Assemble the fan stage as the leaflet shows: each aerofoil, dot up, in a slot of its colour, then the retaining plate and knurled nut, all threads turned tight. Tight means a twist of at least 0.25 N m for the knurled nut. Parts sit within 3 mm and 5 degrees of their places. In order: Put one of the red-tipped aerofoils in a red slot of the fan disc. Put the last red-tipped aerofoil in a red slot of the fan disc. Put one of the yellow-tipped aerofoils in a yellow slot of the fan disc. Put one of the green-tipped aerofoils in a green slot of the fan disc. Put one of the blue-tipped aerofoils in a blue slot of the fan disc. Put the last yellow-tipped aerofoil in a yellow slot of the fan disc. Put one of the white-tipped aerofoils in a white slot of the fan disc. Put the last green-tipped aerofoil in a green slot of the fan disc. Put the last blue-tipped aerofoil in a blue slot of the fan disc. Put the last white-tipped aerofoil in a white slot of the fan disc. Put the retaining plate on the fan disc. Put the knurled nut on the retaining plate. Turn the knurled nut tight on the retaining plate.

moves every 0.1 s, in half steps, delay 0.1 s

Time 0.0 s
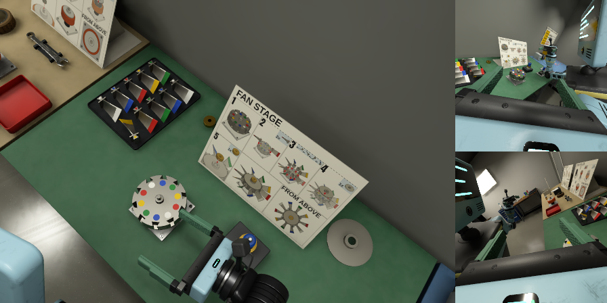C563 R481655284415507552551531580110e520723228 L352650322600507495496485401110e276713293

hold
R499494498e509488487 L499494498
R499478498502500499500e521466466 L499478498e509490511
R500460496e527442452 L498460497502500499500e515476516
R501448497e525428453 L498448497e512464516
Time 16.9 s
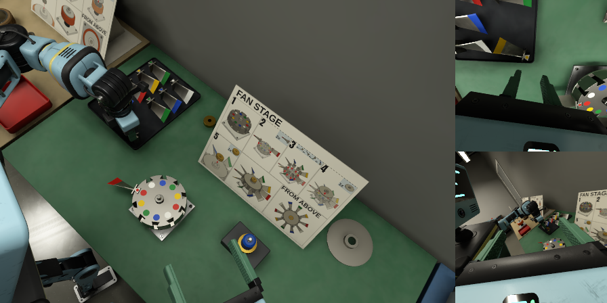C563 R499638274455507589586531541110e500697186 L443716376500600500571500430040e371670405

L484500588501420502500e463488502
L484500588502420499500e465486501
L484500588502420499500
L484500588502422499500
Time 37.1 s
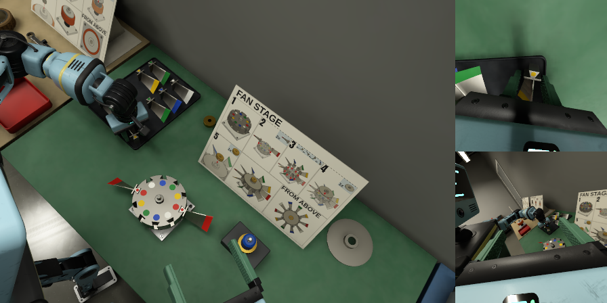C563 R499638274455507589586531541110e499697186 L443738381500600500415500448040e369676404

L500500500500500500460
hold
hold
hold
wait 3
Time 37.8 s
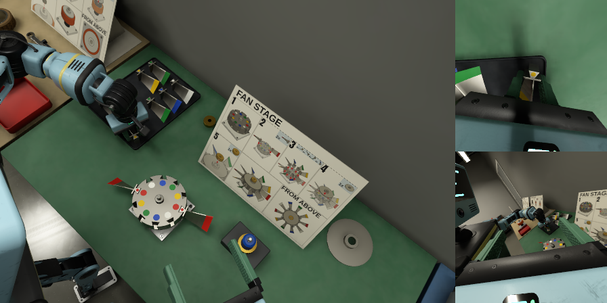C563 R499638274455507589586531541110e499697186 L443738381500600500415500448031e369676404

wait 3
L500486500
L502466499
L505434497500506500500
L508408490500518500500e510464505
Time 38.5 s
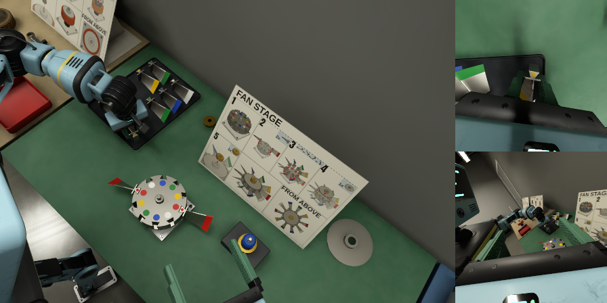C563 R499638274455507589586531541110e499697186 L443730381500600500414501449031e369673405

L523406473500534500500e533464503
L541418453500550500500e560472498
L556436439500562500500
L563452432500568500500
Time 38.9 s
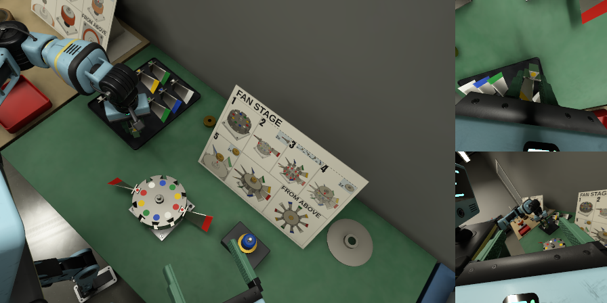C563 R499638274455507589586531541110e499697186 L451712372501600501402501482031e380667404

L564468429498574501500
L567478430500576500500
L567486427500578500500
L566494425500578500500
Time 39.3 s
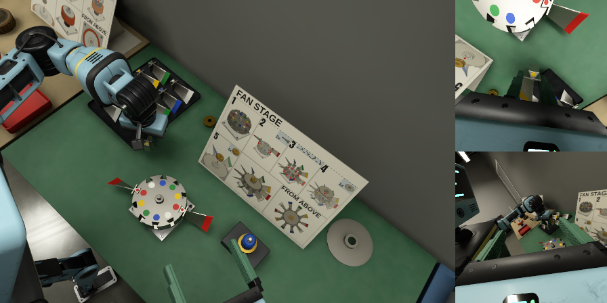C563 R499638274455507589586531541110e499697186 L465707356500600500407500538031e401666398

L566498425500578500500
L567500427500576500500
L569502426499572498500
L568506424499568498500
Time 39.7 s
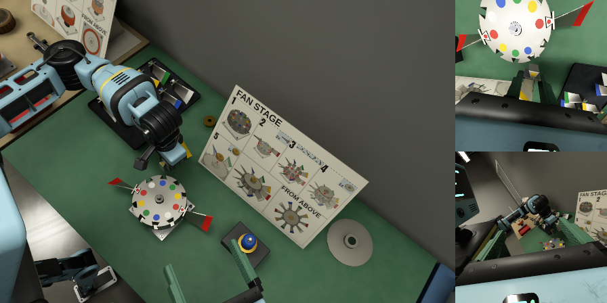C563 R499638274455507589586531541110e499697186 L479707340500600500442500581031e418666387

L562518430501558497500
L554530440502548499500
L535534462500532500500
L517528482499518498500
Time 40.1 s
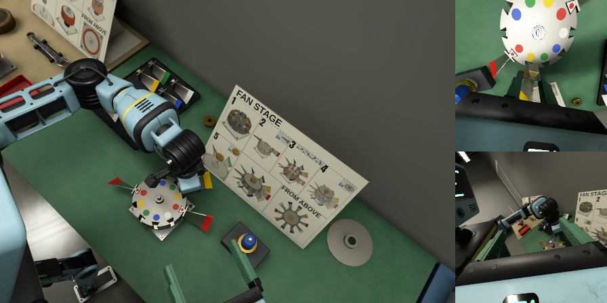C563 R500638274455507589586531541110e499697186 L490712327500600500474500597031e430667375

L505518497
L500508500500502500500
hold
L500502500500500500500
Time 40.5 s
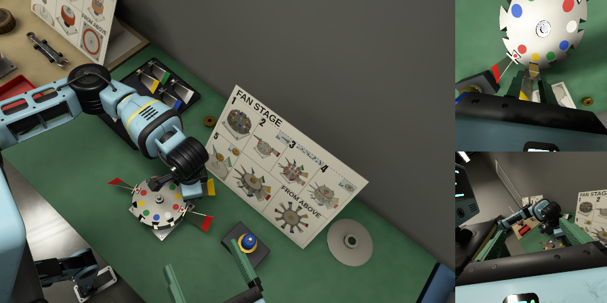C563 R499638274455507589586531541110e499697186 L491715326500600500478500597031e430668375

hold
hold
hold
L501502502
L501506502
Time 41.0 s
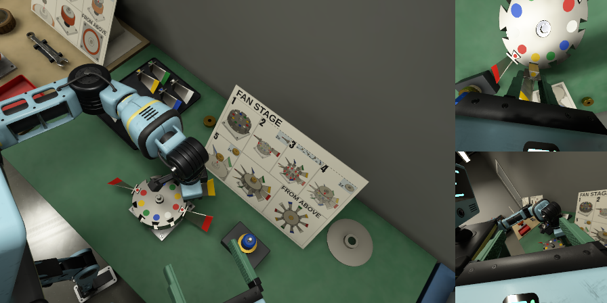C563 R499638274455507589586531541110e499697186 L491715327500600500478500597031e430669375

L501508502
L501508502
L500506500
L500508500
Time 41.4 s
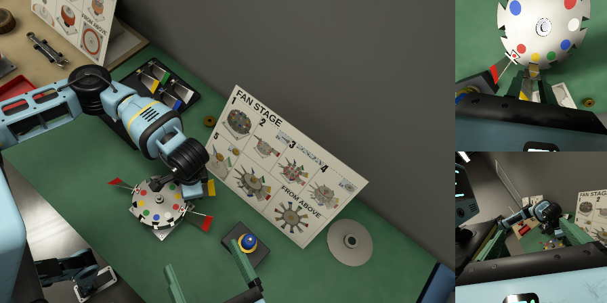C563 R499638274455507589586531541110e499697186 L491717327500600500478500597031e430669375

L500510500
L500512500
L500512500
L500510500
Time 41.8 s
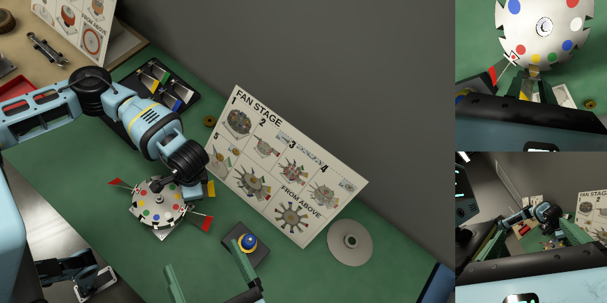C563 R499638274455507589586531541110e499697186 L491720327500600500478500597031e430671375

L500510500
L500510500
L500510500
L500512500
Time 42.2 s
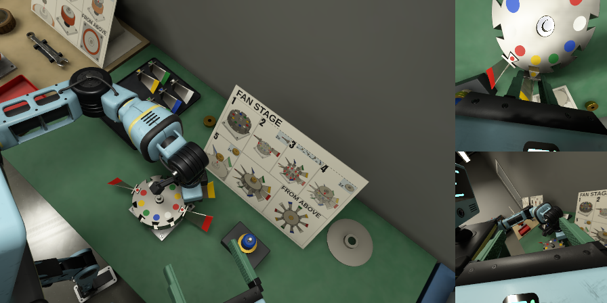C563 R499638274455507589586531541110e499697186 L491722327500600500478500597031e430672375

L500512500
L500512500
L500510500
L500510500
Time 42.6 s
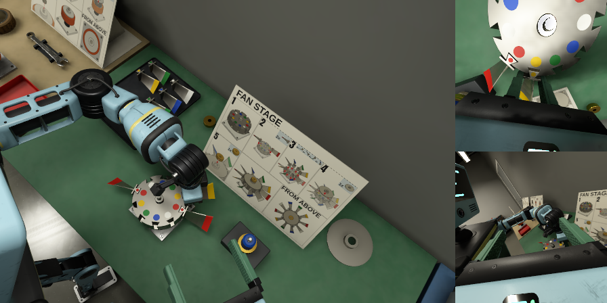C563 R499638274455507589586531541110e499697186 L491724327500600500478500597031e430673375

L500510500
L500508500
L500504500
hold
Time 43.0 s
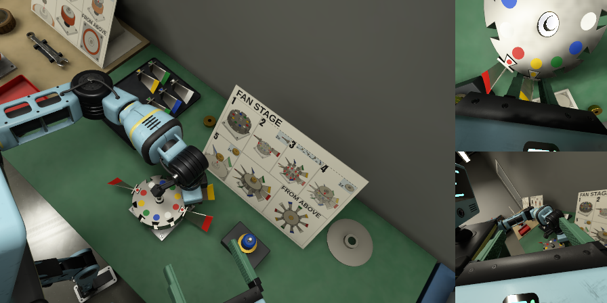C563 R499638274455507589586531541110e499697186 L491726327500600500478500597031e429674374

hold
L500502500500500500510
L500502500500500500509
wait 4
L500486500
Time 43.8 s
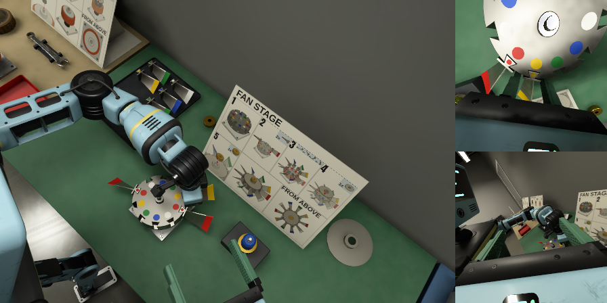C563 R499638274455507589586531541110e499697186 L491726327500600500478500597040e429674374

L499470503500498500500
L492450521502488499500
L479444546500476500500
L469462574500460500500
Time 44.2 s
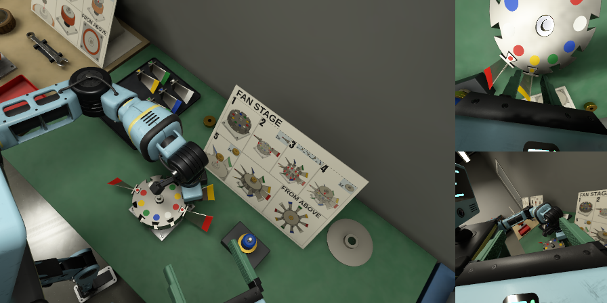C563 R500638273455507589586531541110e499697186 L490719329501600500472500596041e427670378

L459488589500446500500
L457500593500438500500
L459500592500434500500e435496550
L460500591500428500500e436494545
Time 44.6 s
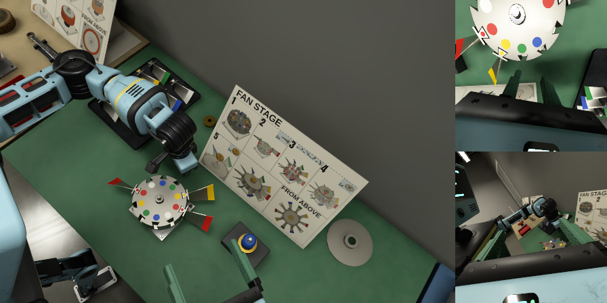C563 R499638274455507589586531541110e499697186 L482716349501600500436500577040e414669390

L460500591500426500500
L459500589500424500500
L459498589500424500500
L460500591501424502500
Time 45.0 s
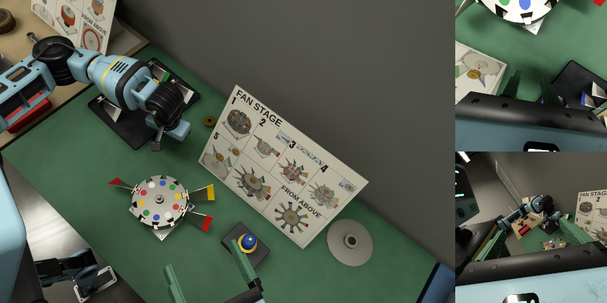C563 R499638274455507589586531541110e499697186 L474715368501600501405501531040e400669398

L460502591501424502500
L459502589500424500500
L459504589500426500500
L459514589500432500500
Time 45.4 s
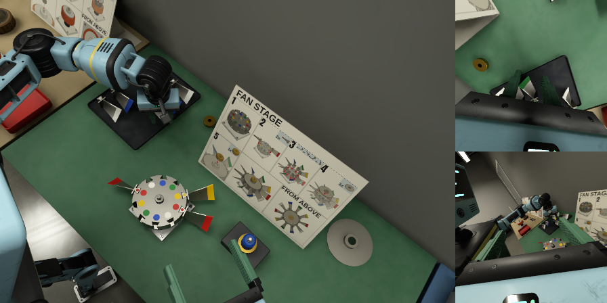C563 R499638274455507589586531541110e499697186 L465716388500600501403500475040e388669402

L461524588500438500500
L466538578501448502500
L473548562503458501500
L483546537502472499500
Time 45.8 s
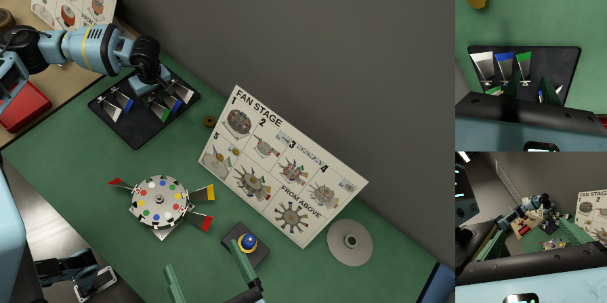C563 R499638274455507589586531541110e499697186 L458722405499600500423500436040e380671404

L492534517500484500500
L498518504500492500500
L500508500
hold
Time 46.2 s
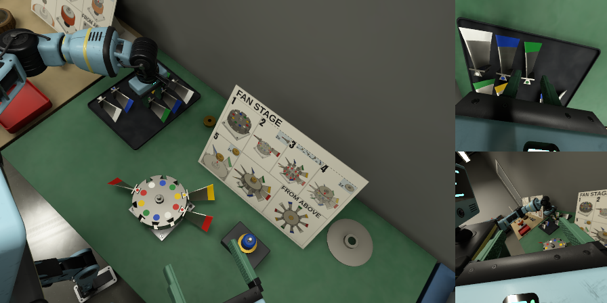C563 R499638274455507589586531541110e499697186 L456728409500600500431500428040e379673404

hold
hold
L501504502500498500500
L498508504500496500500
L495518510500494500500
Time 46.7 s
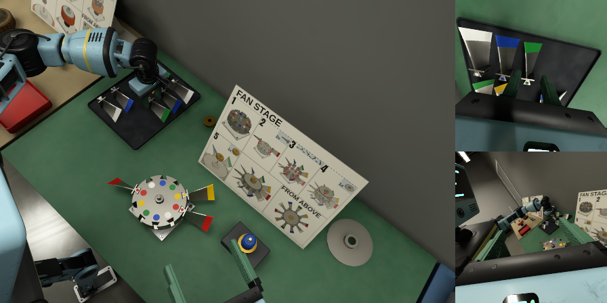C563 R499638274455507589586531541110e499697186 L456729409500600500432500427040e379673404

L493526516500490500500
L495534510
L498534504
L500526500
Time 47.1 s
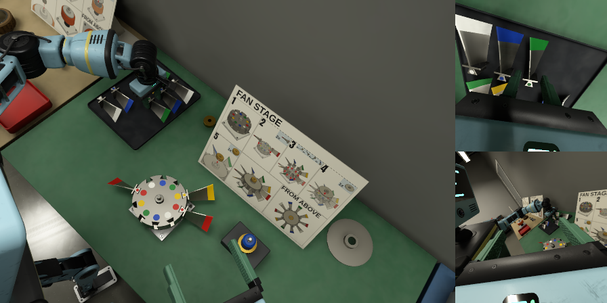C563 R499638274455507589586531541110e499697186 L455735412500600500435500424040e378676403

L500514500e500498500
hold
L500500500
hold
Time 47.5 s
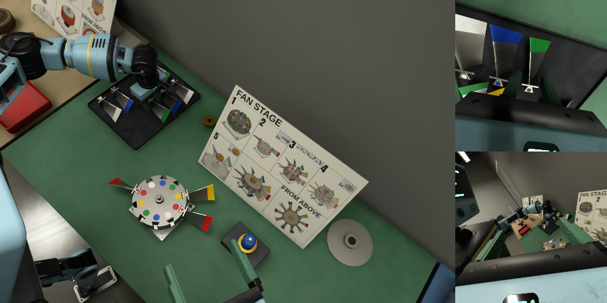C563 R499638274455507589586531541110e499697186 L455738412500600500435500424040e378675403

L500502500500500500460
L500500500
hold
hold
hold
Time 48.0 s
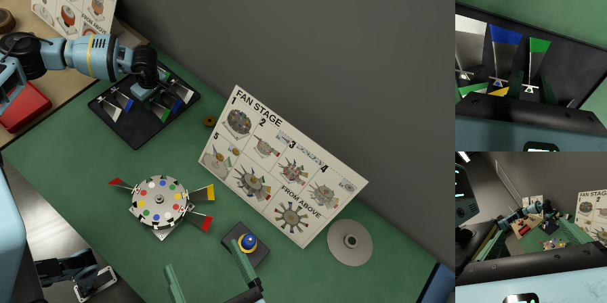C563 R499638274455507589586531541110e499697186 L455738412500600500435500424031e378676403

hold
L500486500
L502466499500498500500
L504434495500492500500
L506408487500486500500
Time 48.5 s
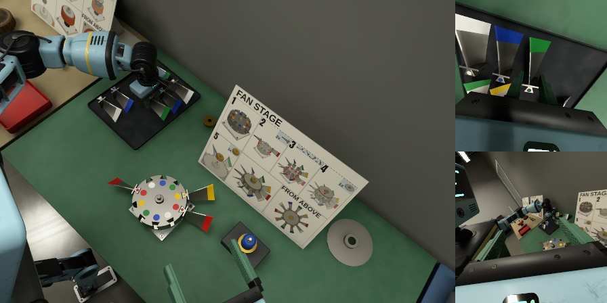C563 R499638274455507589586531541110e499697186 L455731411500600500437500422031e378673404

L516408462500474500500
L527424434500460500500
L535444417500450500500
L540462409500444500500
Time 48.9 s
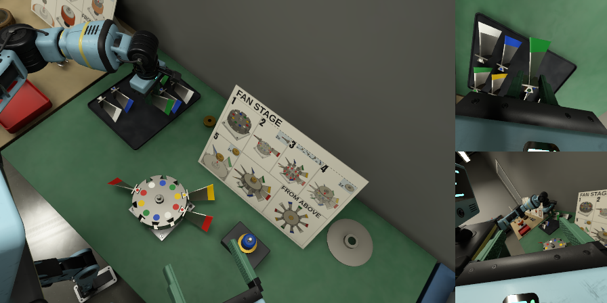C563 R499638274455507589586531541110e499697186 L460714399500600501460501408031e383668403

L539478404500438500500e552494489
L541488403500436500500e556496484
L540494402500434500500e560502479
L541498401499434498500e562506475
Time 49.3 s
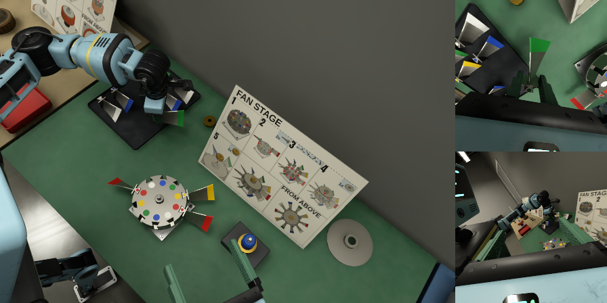C563 R499638274455507589586531541110e499696186 L468710378499600501506501400031e395668400

L541502401497434499500e565508471
L541500401498436501500
L540500402500438500500
L540502402500444500500
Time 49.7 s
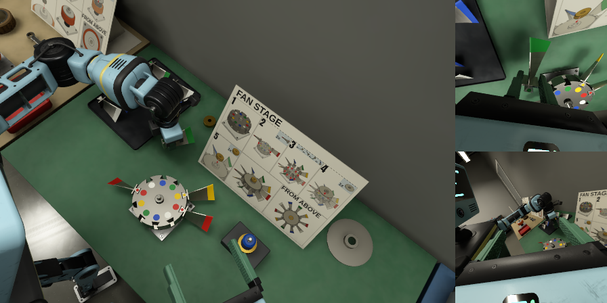C563 R499638274455507589586531541110e499697186 L477710357499600500551500414031e410669393

L538506407500452500500
L534512419500462500500
L523520446499474498500
L511522472499486498500
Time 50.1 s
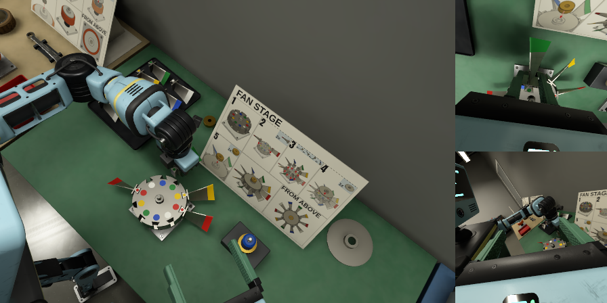C563 R500638274455507589586531541110e499697186 L484713340499600500573500432031e421672384

L504516491500494500500
L501508497500498500500
hold
hold
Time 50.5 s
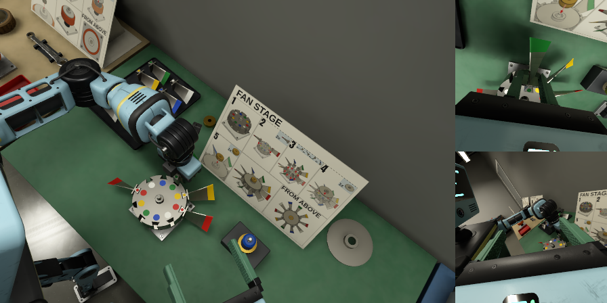C563 R499638274455507589586531541110e499697186 L484715338499600499575500434031e422673383

hold
L500500500
L502504499
L501508497
L501508497
L500506500499500498500
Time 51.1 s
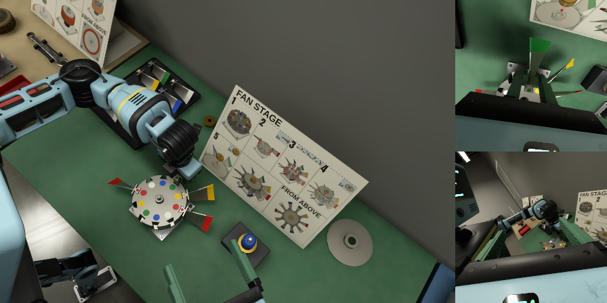C563 R499638274455507589586531541110e499697186 L484717338499600499575500434031e422674383

L500506500
L498508501
L500510500
L501512502
